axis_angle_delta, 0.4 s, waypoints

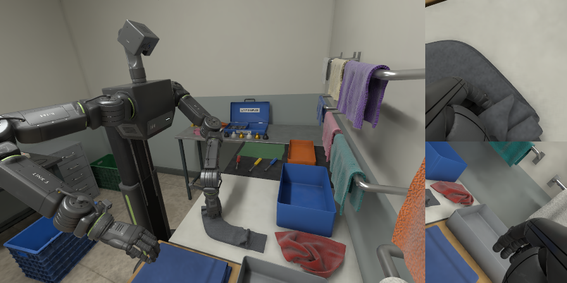R 358 -463 1002, 25 7 -97, 93 25 26, 60, tips 12 3 104, 17 76 105, 3 76 105, -11 77 102, -24 77 91. L 366 -86 829, -37 59 -72, -39 61 69, 26, tips 13 -20 104, 17 -58 106, 3 -59 106, -12 -57 103, -25 -62 93. Base. Camera 701 -718 1447, -38 84 -38, 92 38 -9

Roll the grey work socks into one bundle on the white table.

right position: 0.0 0.0 0.0; gripper: 6.0; thumb: 0.0 0.0 0.0; index: 0.0 0.0 0.0; middle: 0.0 0.0 0.0; ring: 0.0 0.0 0.0; little: 0.0 0.0 0.0
left position: 0.1 0.0 0.7; rotation: 0.86 0.40 0.32 0.1; gripper: 3.7; thumb: 0.0 0.5 0.0; index: 0.0 -0.6 0.0; middle: 0.0 -0.6 -0.1; ring: 0.1 -0.6 -0.1; little: 0.1 -0.3 -0.1
base: 0.0 0.0 0.0
